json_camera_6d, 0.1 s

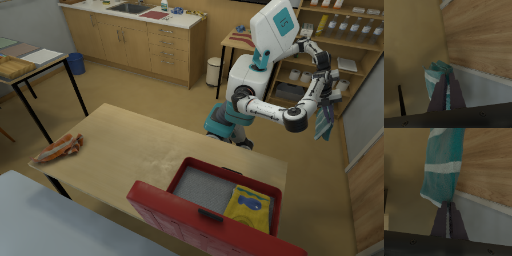R 725 -43 1094, 48 74 46, 79 -13 -60, 7. L 812 -170 1234, 43 81 40, 79 -12 -60, 8. Base. Camera 968, 3 -73 -69
{"right": {"position": [0.725, -0.043, 1.094], "rotation": [0.388, -0.655, 0.649, 0.785, -0.133, -0.605], "gripper": 0.007}, "left": {"position": [0.812, -0.170, 1.234], "rotation": [0.439, -0.570, 0.694, 0.789, -0.124, -0.601], "gripper": 0.008}, "base": [0.000, 0.000, 0.000]}

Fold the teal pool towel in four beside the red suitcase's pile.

{"right": {"position": [0.724, -0.042, 1.094], "rotation": [0.387, -0.654, 0.650, 0.785, -0.135, -0.604], "gripper": 0.005}, "left": {"position": [0.811, -0.170, 1.233], "rotation": [0.438, -0.570, 0.695, 0.790, -0.126, -0.601], "gripper": 0.007}, "base": [0.000, 0.000, -0.051]}
